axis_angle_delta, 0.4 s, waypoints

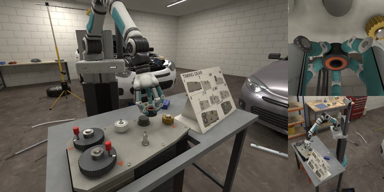R 639 301 149, 26 15 -95, 49 83 26, 41, tips 0 -28 146, 27 -9 146, 16 23 146, -17 24 145, -26 -9 146. Base. Camera 1139 197 385, -93 14 -33, 16 99 -2

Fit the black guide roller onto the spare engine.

position: 7.8 -3.7 0.1; rotation: -0.21 0.32 -0.92 7.1; gripper: 2.6; thumb: 0.0 3.2 -2.1; index: -4.2 1.0 -3.2; middle: -2.5 -3.4 -3.2; ring: 2.2 -3.6 -2.8; little: 4.1 1.6 -3.2
base: 0.0 0.0 0.0
